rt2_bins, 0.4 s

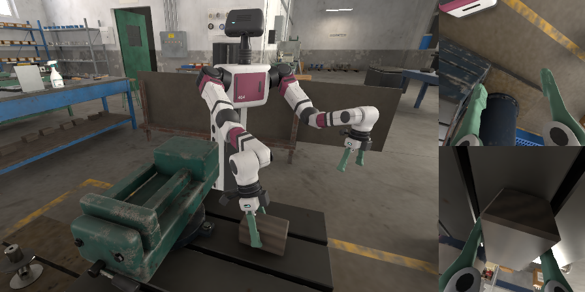R 653 -289 695, 35 12 -93, -63 76 -13, 85. L 562 212 747, 0 0 -100, 0 100 0, 100. Camera 1022 -595 1179, -82 39 -41, 43 90 0

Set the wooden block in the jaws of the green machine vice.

0 128 128 133 128 128 128 63 128 128 133 128 128 128 0
